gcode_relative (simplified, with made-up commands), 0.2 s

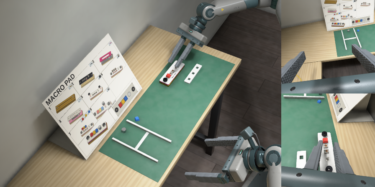R 518 -494 71, 59 48 -65, 63 -78 0, 30. L 533 152 320, 69 -43 -58, -57 -82 -7, 128. Base. Camera 721 806 1423, -2 -64 -76, -100 8 -4

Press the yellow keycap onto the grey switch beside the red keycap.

T1 G91 G1 X-18.9 Y-21.2 Z1.1 A-0.1 B0.3 C-12.8 S29.8
T2 G91 G1 X-0.4 Y-0.1 Z0.2
